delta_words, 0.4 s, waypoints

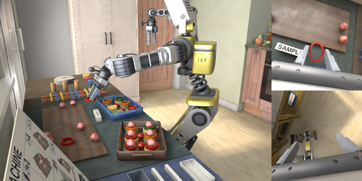R 112 192 1762, 0 100 0, 38 0 92, 110. L -251 414 1207, -53 81 -24, -42 0 91, 45. Base. Camera 502, -1 30 95, 100 2 0

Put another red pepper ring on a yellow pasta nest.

R right 0 L right 98 down 12 away 1 ccw 5 tipright 1 close 1 B500500500
